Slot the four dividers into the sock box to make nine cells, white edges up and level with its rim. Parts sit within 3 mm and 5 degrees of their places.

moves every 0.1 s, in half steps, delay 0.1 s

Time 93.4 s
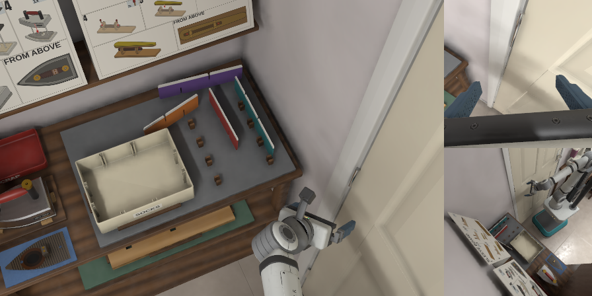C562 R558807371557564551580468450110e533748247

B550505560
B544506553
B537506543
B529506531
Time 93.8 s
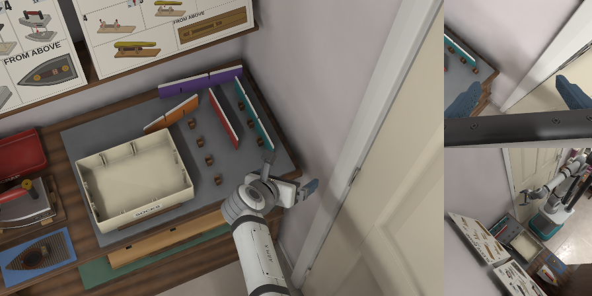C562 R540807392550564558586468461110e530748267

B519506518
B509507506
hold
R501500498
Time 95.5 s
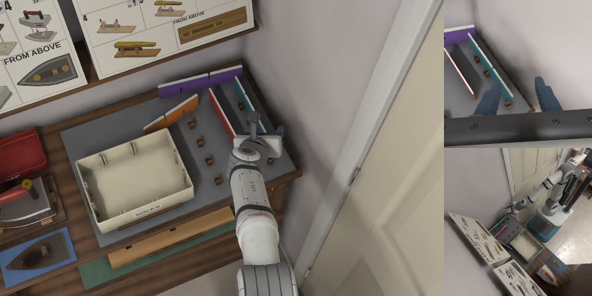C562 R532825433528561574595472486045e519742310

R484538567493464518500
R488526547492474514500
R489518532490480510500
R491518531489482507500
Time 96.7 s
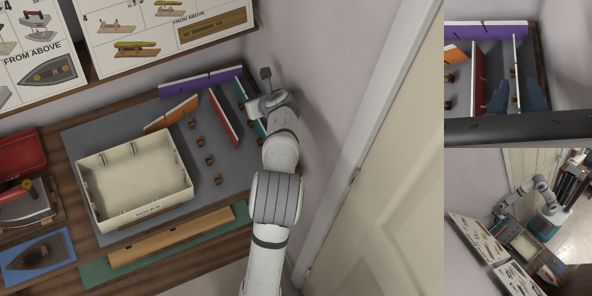C562 R524849469475577559592500540026e527754356

hold
R500498500
hold
R496512499
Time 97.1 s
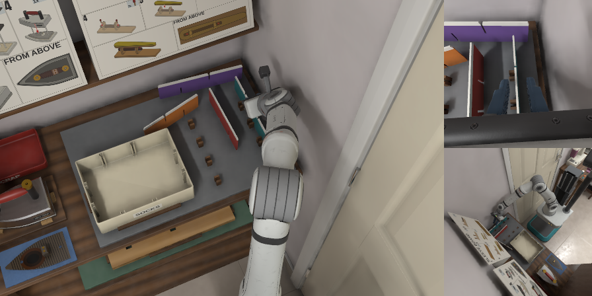C562 R523850470475577559592500540026e527755358

R491524498502500501500
R493540499
R498546499
R501542498
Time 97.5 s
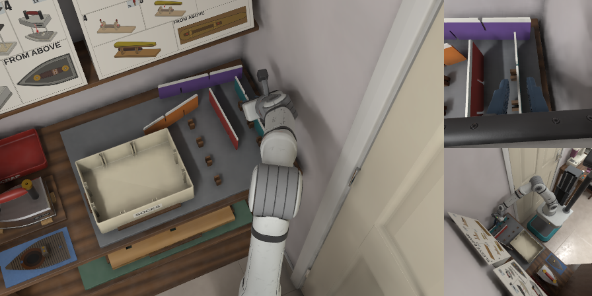C562 R522855470474576559592500540026e527756360

R500536500500500500475
R500522500
R500510500
R501502498
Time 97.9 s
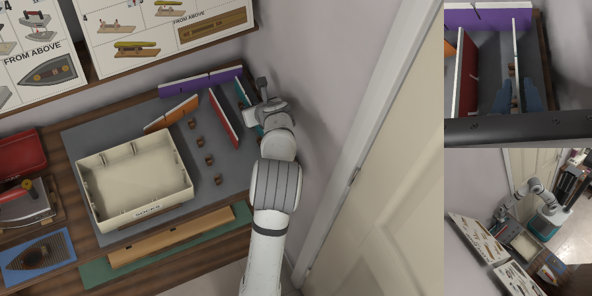C562 R522863470474576559592500540013e527759364

hold
hold
R504480498
R504456495
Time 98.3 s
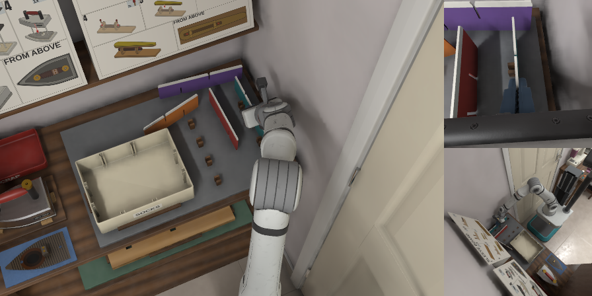C562 R522863470474576559592500540002e527759364

R495424483
R479408468500496500500
R454412445500484500500
R432428428500472500500
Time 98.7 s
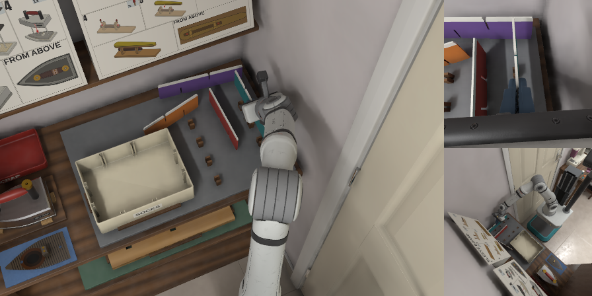C562 R521850467474576559591500541002e526753355

R417448418500458500500
R410460414500448500500
R408472416497440500500
R407478418497436500500
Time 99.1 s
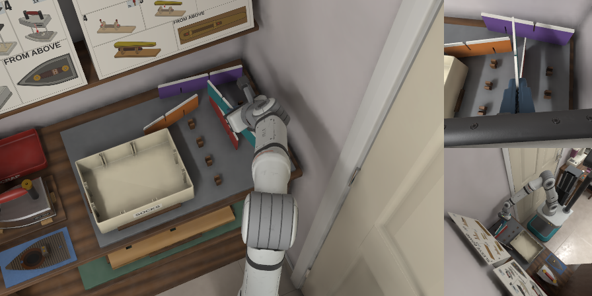C562 R506838451460576551578499563002e522747340

R409484422500432500500
R409488424500430500500
R408494426499430502500
R407500428499430502500
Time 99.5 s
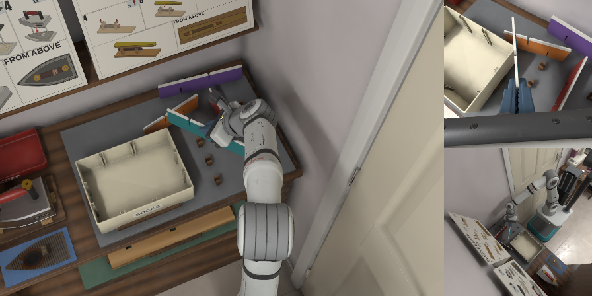C562 R487834435442577527541499591002e520746336

R404504428499432502500
R404506428500434500500
R398510428499438502500
R398514428499444502500
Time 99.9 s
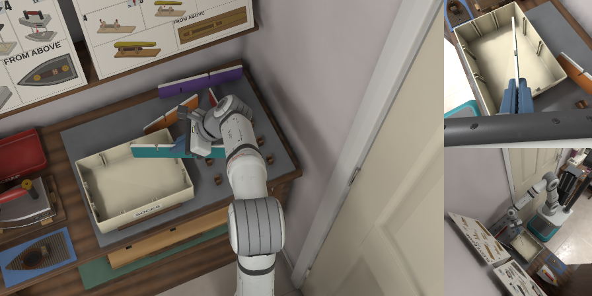C562 R468834420436577497495500600002e516747339

R402516434499456502500
R414520441500468503500
R435524456500480503500
R457526473
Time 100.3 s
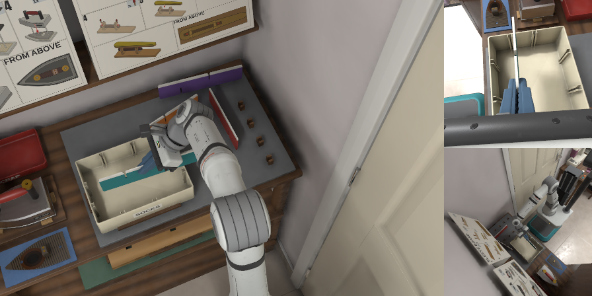C562 R448837406440577477464500593002e509748342

R477518487500498500500
hold
hold
hold
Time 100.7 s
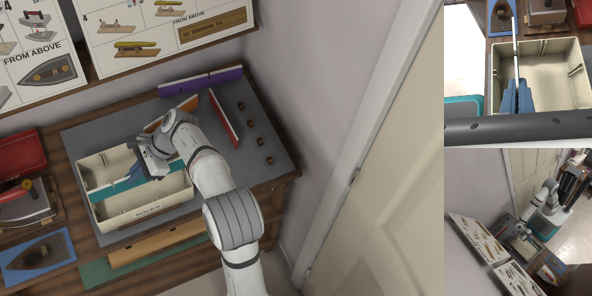C562 R442841403441576474460500592002e506749343

R500504500
R498508499
R498512499
R498516499
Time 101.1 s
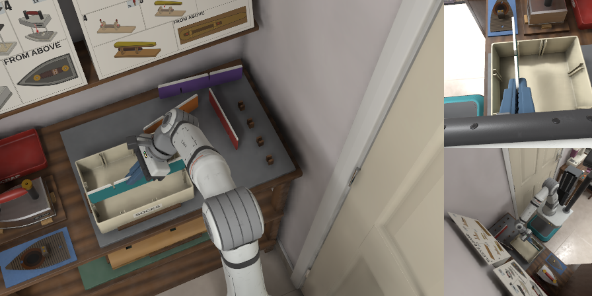C562 R442842403441576474460500592002e506749343

R500524500
R499532502
R500538500
R500544500
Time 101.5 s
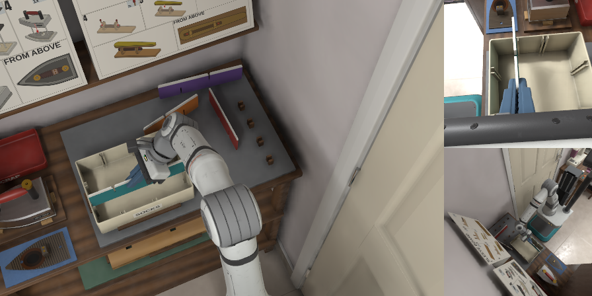C562 R442847403441576474460500592002e505750345

R500546500
R500546500
R500540500
R502534501
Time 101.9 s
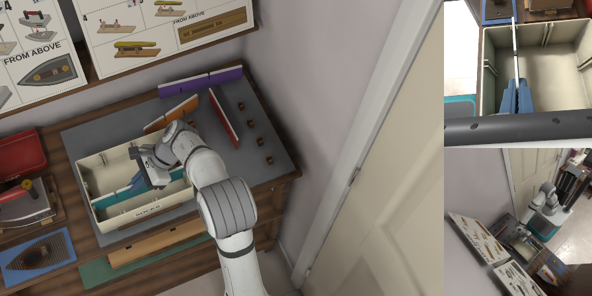C562 R442856402441576474460500592002e503752350

R502524501
R500514500500500500512
hold
hold
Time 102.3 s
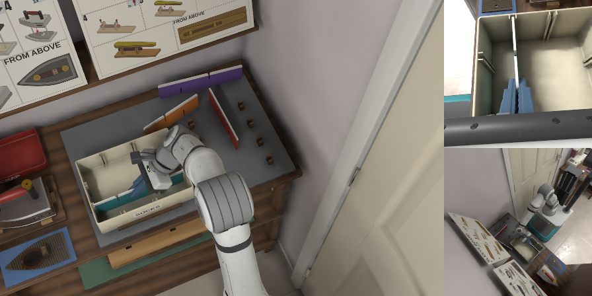C562 R442861402440576474460500592002e502754353

hold
hold
hold
hold
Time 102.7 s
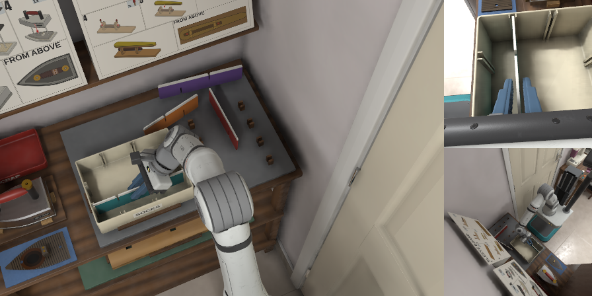C562 R442862402441576474460500592014e502754353

R505472504
R510444510
R516420534502498504500
R522420562505496507518
